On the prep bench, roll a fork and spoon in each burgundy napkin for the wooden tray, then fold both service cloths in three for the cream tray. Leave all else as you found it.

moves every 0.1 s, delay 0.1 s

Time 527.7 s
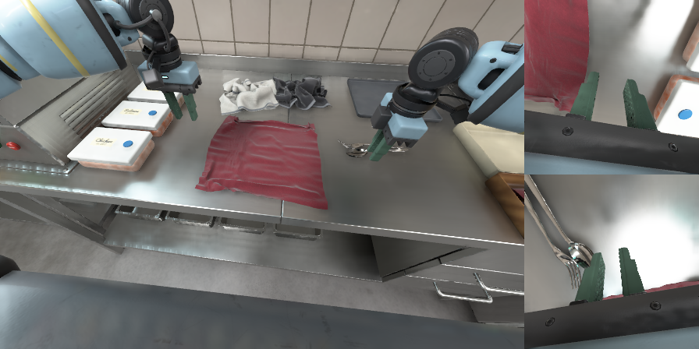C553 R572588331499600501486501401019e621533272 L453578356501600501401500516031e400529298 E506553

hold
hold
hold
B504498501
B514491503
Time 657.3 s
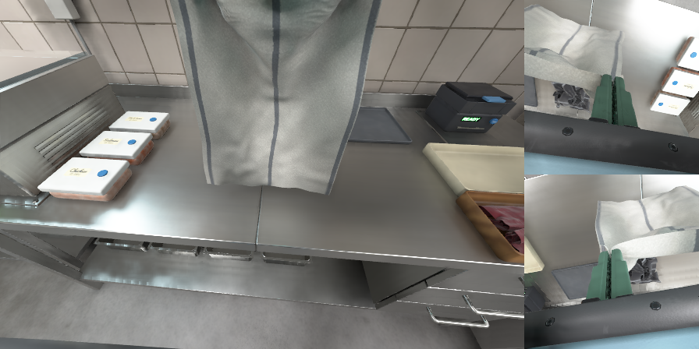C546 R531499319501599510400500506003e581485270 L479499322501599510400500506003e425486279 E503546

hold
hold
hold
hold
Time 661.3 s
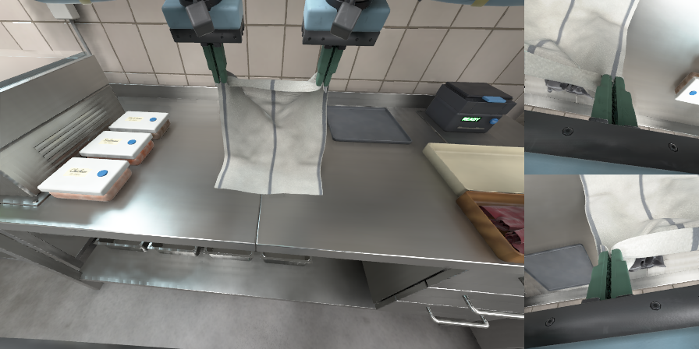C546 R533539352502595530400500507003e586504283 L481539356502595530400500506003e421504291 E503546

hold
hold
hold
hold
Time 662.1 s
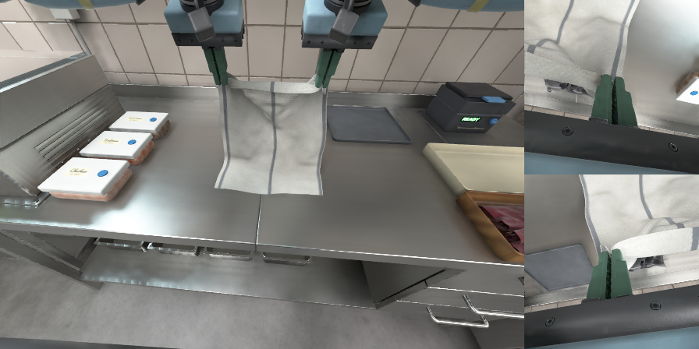C546 R533539352502595531400500507003e587504284 L481539356502595531400500506003e421504292 E503546

hold
hold
hold
hold
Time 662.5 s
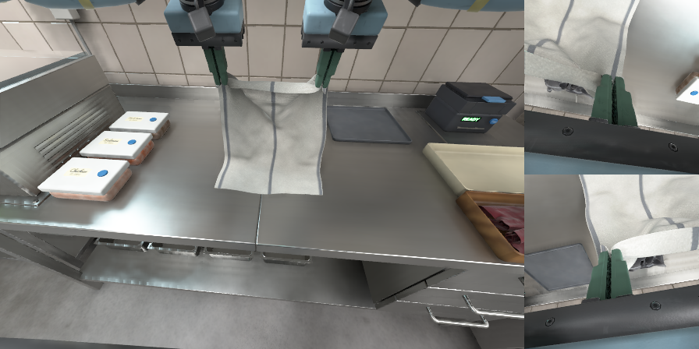C546 R533539352502595531400500507003e586504284 L481539356502595531400500506003e421504292 E503546

hold
hold
hold
hold
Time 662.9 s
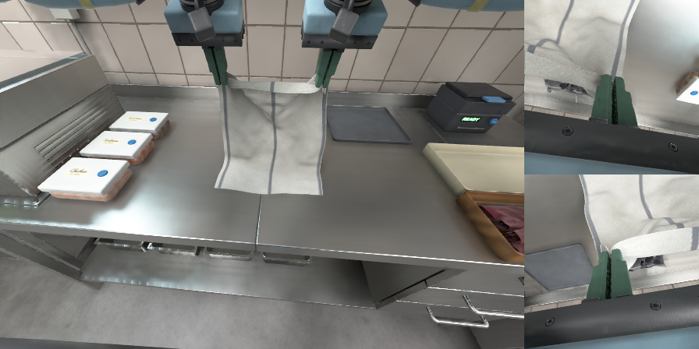C546 R533539352502595531400500507003e586504284 L481539356502595531400500506003e421504292 E503546

hold
hold
hold
hold
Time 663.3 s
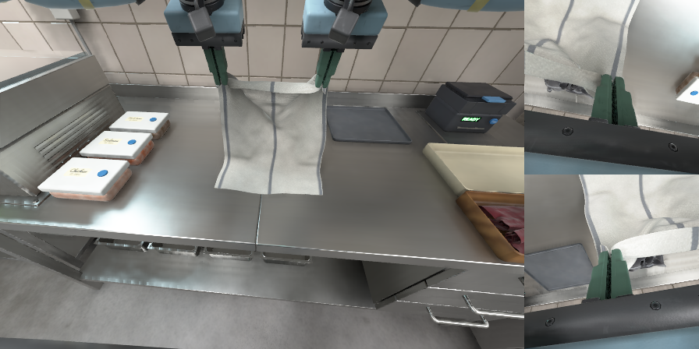C546 R533539352502595531400500506003e586504284 L481539356502595531400500506003e421504292 E503546

R500505505501500499500 L501505506501500500500
R500510510503500499500 L501510511503500500500
R501514514503500500500e499504502 L501514514503500500500
R501516515503500500500 L501516516503501500500
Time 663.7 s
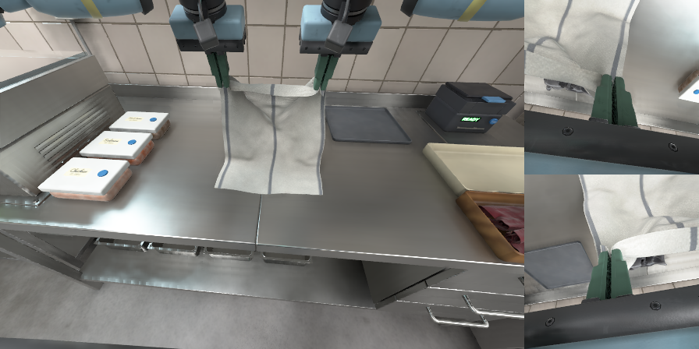C546 R533542355502594533400500506003e586505284 L481542359502594533400500506003e421506292 E503546

R500517516504501500500 L501517517504501500500
R501519518505501500500 L501518518505500499500
R501520519504500500500 L501521519505500499500
R501521520504500500500 L502522520504500500500
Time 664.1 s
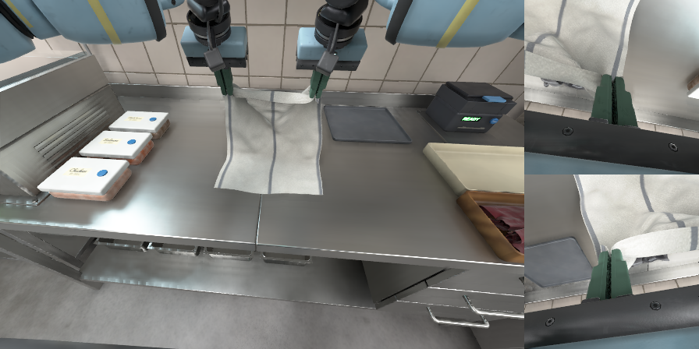C546 R534549362503592538400500507003e585509286 L482548365503593538400500507003e422510295 E503546

R501522522504500500500 L502522522504500500500
R501523524505500500500 L502523524504500500500
R501525524504500500500 L501525524504500500500
R501525521504500500500e492512507 L501526522504500499500
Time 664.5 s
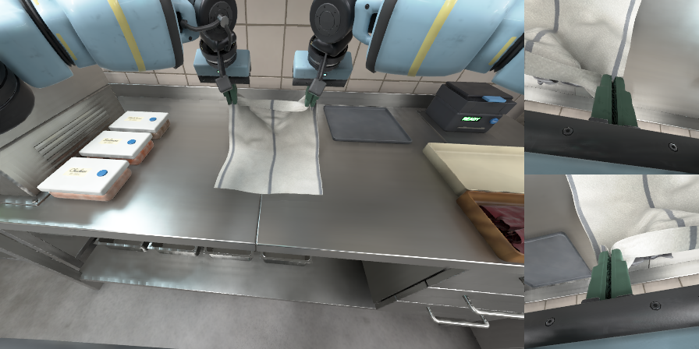C546 R534560373503590544400500507003e583515290 L483560376503590544400500507003e425516298 E503546

R501526515 L501527515
R500527509 L500527509
R500529505499500500500 L500528505500500500500
R500529501498500500500 L500529501498500501500
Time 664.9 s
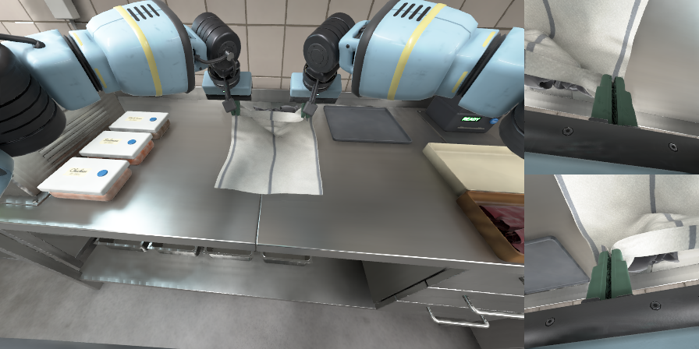C546 R535570378503588546400500507003e580522292 L483571382504589546400500507003e428523300 E503546

R500527496496500500500 L500528496496500501500e502510502
R500525492494500501500 L500525492494500500500e501507501
R500523488493500501500 L500523488493500500500
R500522486492500500500 L499522486492500501500
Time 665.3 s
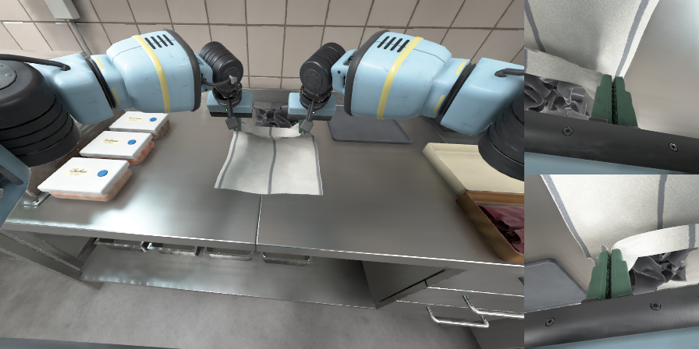C546 R535584377503592540400500507003e580528294 L483584381503592540400500507003e429528302 E503546

R499519487493500500500 L499519486492500501500
R499516488494500500500 L500516488493500500500
R500514489494500501500 L499513489495500500500
R500512489494500501500e501502500 L499512489495500500500
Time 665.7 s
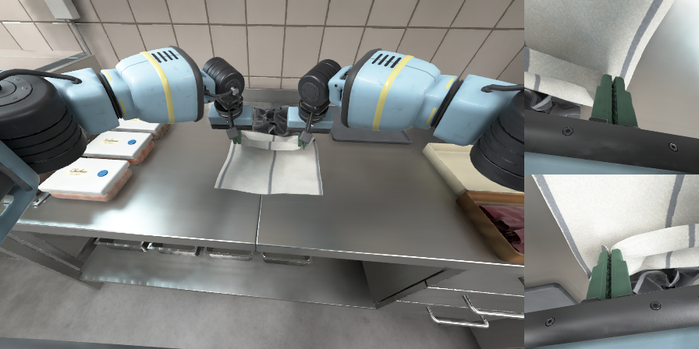C546 R534592371502595530400500507003e581532294 L482592375502595530400500507003e429532302 E503546

R499510490495500500500 L499510490495500500500
R499507492497500500500 L499507492496501501500
R499504495498500500500 L500503495
R500501498
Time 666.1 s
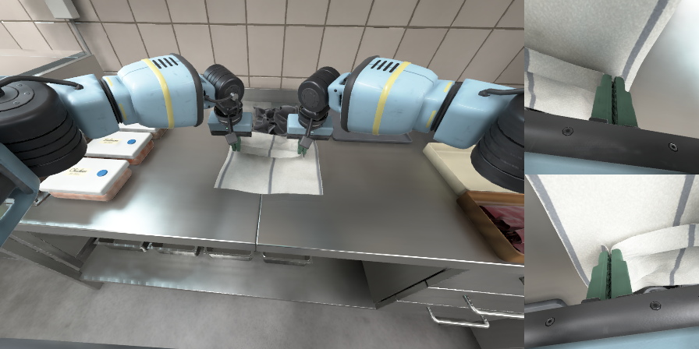C546 R534596367502597525400500507003e582532294 L482596371502597524400500507003e428533302 E503546

L500500500
hold
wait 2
R502503499499501500500 L502502500499500500500
R503505498497501500500 L504505500497501500500
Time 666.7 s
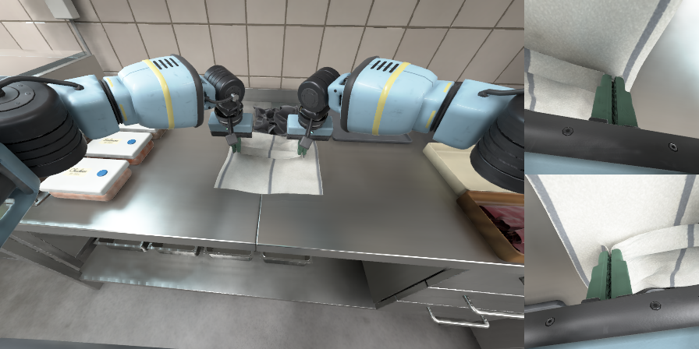C546 R534596367502597524400500507003e581532294 L482596370501597524400500508003e428533302 E503546

R505507497496501500500 L506507499496501500500
R505507497496502500500 L506507499496501500500
R505506497496502500500 L505507499496502500500
R504505498497501501500 L504506499496502500500
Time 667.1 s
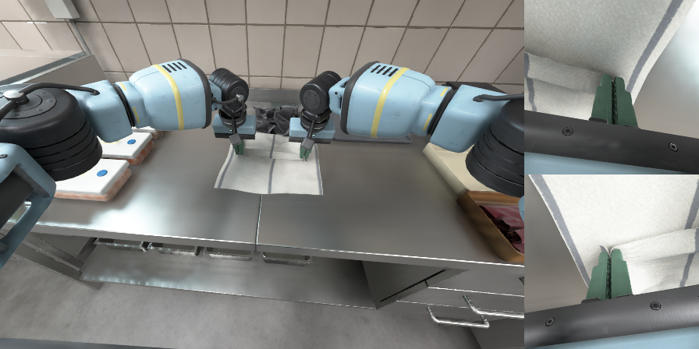C546 R536599365502598519400500509003e581534295 L484598370502598519400500509003e432536303 E503546

R502503499 L502503500
R501501499499500500500 L501501500
hold
R500500500
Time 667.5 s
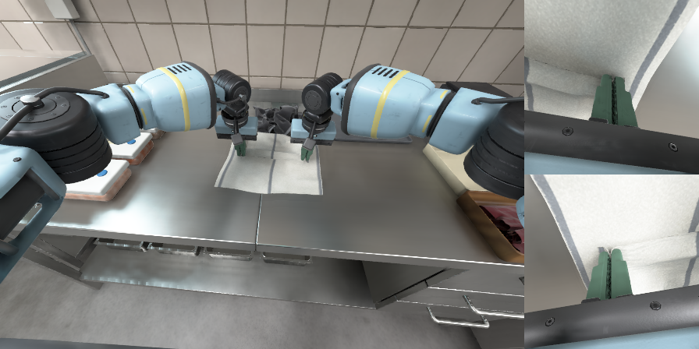C546 R537600365501599515401500510003e582535295 L485600370502599515401500511003e434537303 E503546

hold
hold
R501500500500500500510 L499500500500500500510
R502499500500500500514 L498500501500500500513
R503499500 L497499501
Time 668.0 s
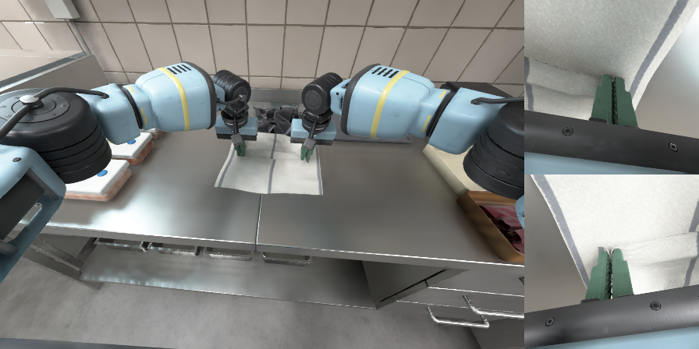C546 R537600365501599515401500510004e582535295 L485600370502599515401500511003e434537303 E503546

R503499499500500500508 L497499500500500500508
R503498499 L497498500
R503497500500500500504 L497497500500500500504
R503495499 L497494499
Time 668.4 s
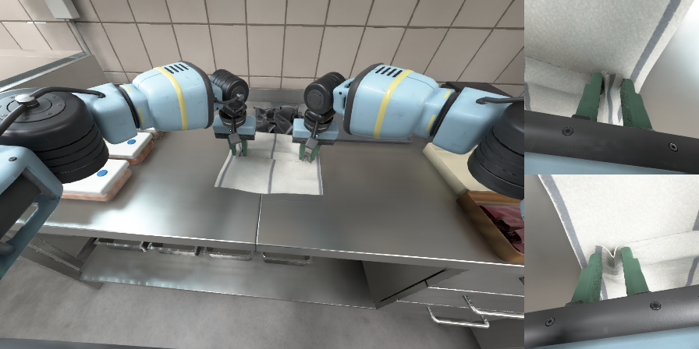C546 R538599364501599515401500510025e583535294 L484600370502599515401500510024e433537303 E503546

R502491498 L498491499
R501486498 L499486498
R501481497 L499481497
R501477496 L498477496
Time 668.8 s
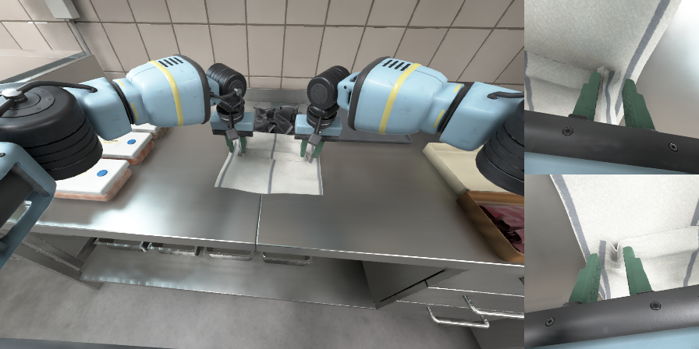C546 R539596364501599515401500510029e584533294 L483596370502599515401500510028e432535303 E503546

R501476496e503485497 L498476496500500500503
R501484497 L498484498
L499495500
hold
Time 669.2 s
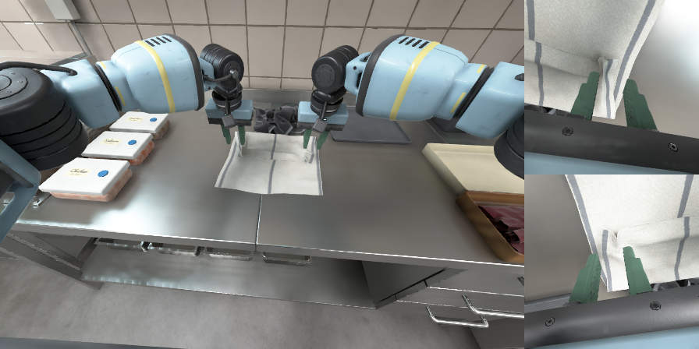C546 R540587363501599515401500510029e586528293 L482587369502599516401500511031e430530302 E503546

hold
hold
hold
R498500499500497499500 L498500499500496500500
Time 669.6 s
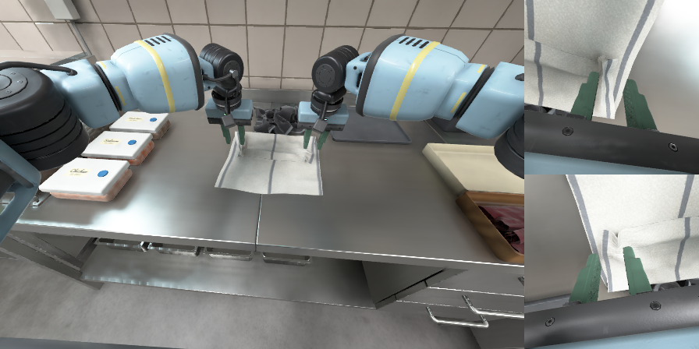C546 R540587362501599515401500510029e586529293 L482587369502599515401500510031e430530302 E503546

R497500499500492499500 L496500498499492500500
R496500498499489499500 L494500498499490500500
R495500498499489499500 L493500497499489499500
R494500497499488499500 L492500496499487499500
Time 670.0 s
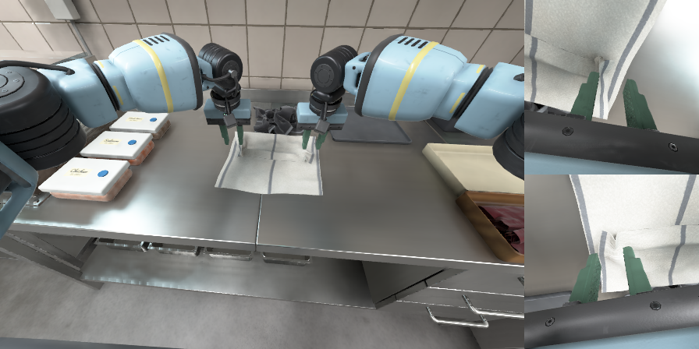C546 R539587362501599515400501500029e585529293 L481587368501599515400501500031e429530302 E503546

R494500497499486499500 L492500496499486499500
R493501497499485499500 L492500496499485499500
R493501497499485499500 L492500496498485499500
R493500496499484499500e497498501 L491500496498484499500
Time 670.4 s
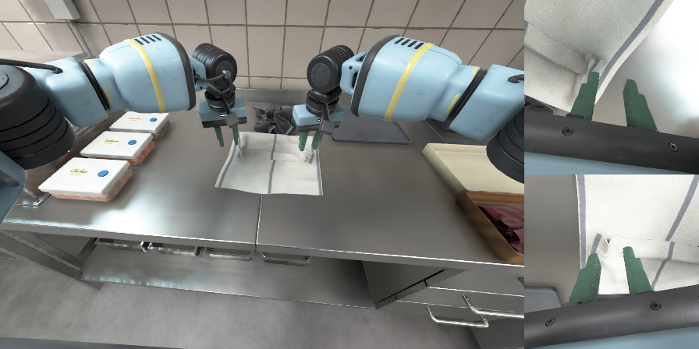C546 R536587361500599513402502482029e584530293 L478587367500599514402502482031e426529302 E503546

R493500496499483499500 L491500496499483499500
R492500496498482499500 L490500495499482499500
R492500496498482499500 L490499495498482499500e494495497
R492500496499482498500 L490500495498482499500
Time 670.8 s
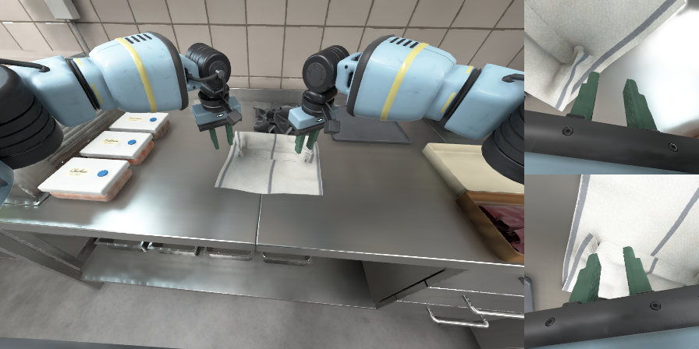C546 R533587359498599510411503454029e582530294 L473587364498599511411503454031e422529301 E503546

R492500496499481498500 L490500495498482499497
R492500496499481499500 L490500495498482499500
R492500496499482499500 L490500495499482499500
R493500496498482498500 L490500495499481498500
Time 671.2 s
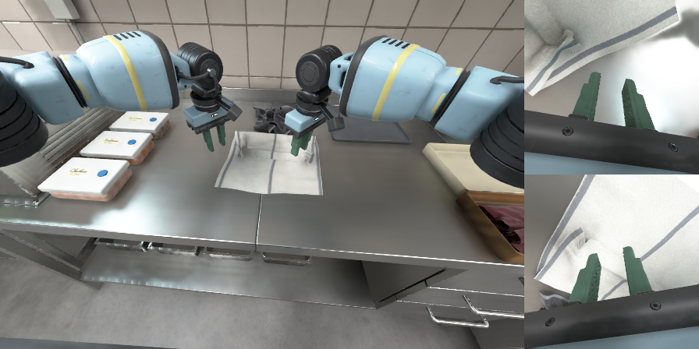C546 R529587357497600508425503433029e580531294 L469587362497600508425503434028e419527300 E503546

R493500496498482498500e492498501 L490500495498482498500
R492501497499483499500 L490500496498483499500
R493500497499483499500 L491500496499483499500
R494500496499483499500 L492500495499483499500
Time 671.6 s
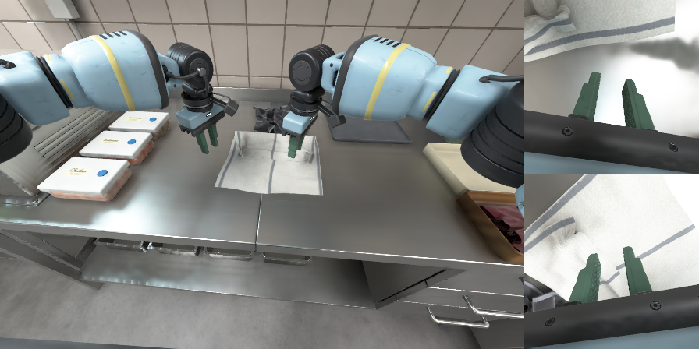C546 R526587355498600504450503414029e577530295 L464587360498600504449503414028e415527299 E503546

R493500496499484499500 L492500495498484499500
R493500497499485499500 L492500496498485499500e495497498
R494500497499486499500 L492500497499486499500e493495496
R495501497499487499500 L493500497499487499500
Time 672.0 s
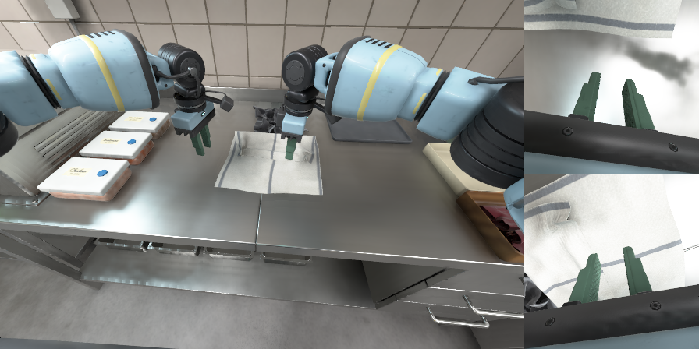C546 R523587354499600502473502404029e575531295 L460587358499600502473501404028e412526297 E503546

R495501497499488499500 L494500497499488499500
R496501498499490499500 L495500497499490500500
R497499499499492499500 L496499498499492500500
R498499499500495500500 L497500499499495499500
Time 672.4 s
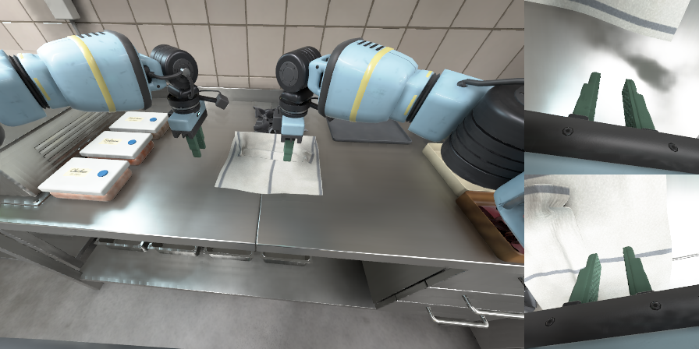C546 R521587353500600500491500400029e573532296 L458587357499600500491500400028e409525296 E503546

hold
R500500500500500500500 L500500500
hold
B501500500
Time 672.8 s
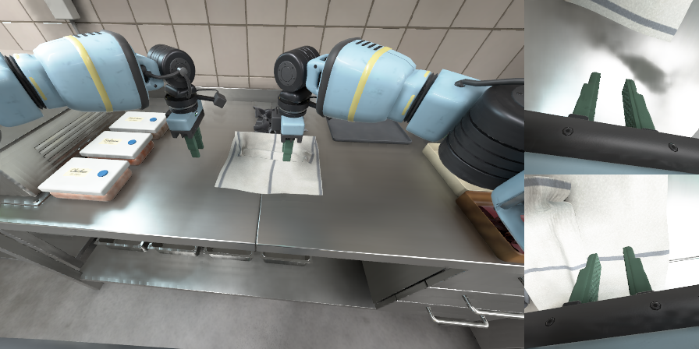C546 R520587353500600500495500400029e572532296 L457587356500600500495500400028e409526296 E503546

B508498498
B521494495
B536489491
B547486488
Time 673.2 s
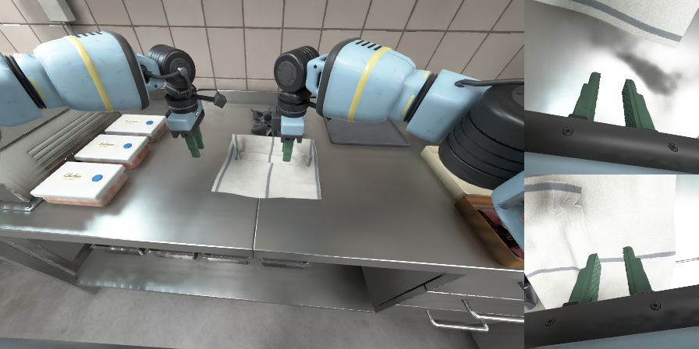C546 R520587353500600501495501400029e572532296 L457586357501600500495500400028e408526295 E503546

B552485486
R501501501 B553484486
B549485488
B541488490
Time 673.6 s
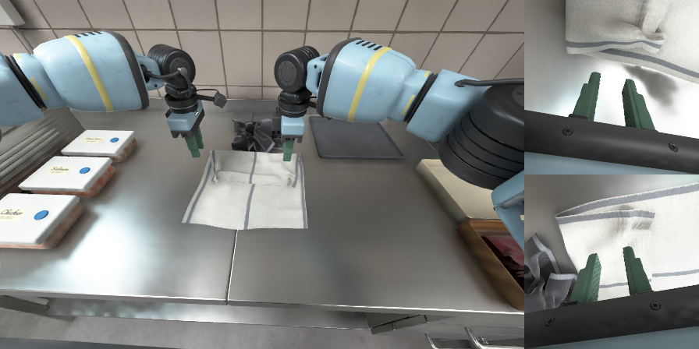C546 R520587353500600500495500400029e572532296 L457587356500600500495500400028e409525296 E503546

B529492492
B515496496
L498498496501500500500
hold
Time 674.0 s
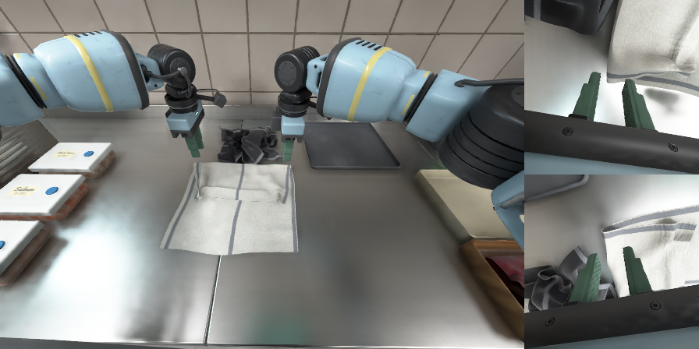C546 R520588352500600500495500400029e572532295 L457587356500600499495499400028e408525295 E503546

hold
hold
L501501502
hold
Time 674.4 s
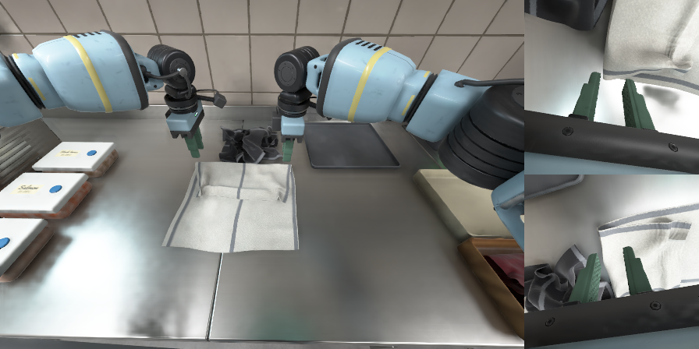C546 R520587353500600500495500400029e572532296 L457587356500600500495500400028e408525296 E503546

hold
hold
hold
R500506501 L500506501
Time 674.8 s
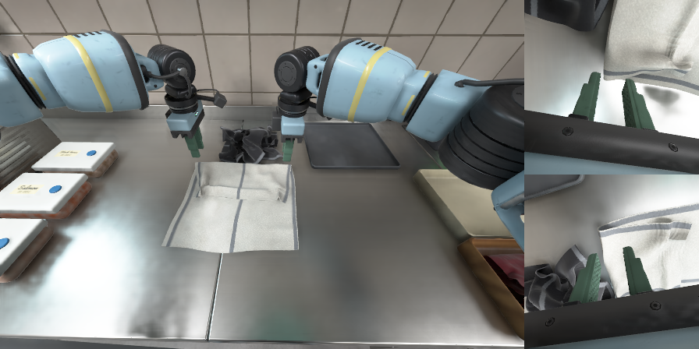C546 R520587353500600500495500400029e572532296 L457587356500600500495500400028e408525296 E503546

R500512501 L500512501
R500517502 L499517501
R500520502 L499520501
R501521502 L499521501
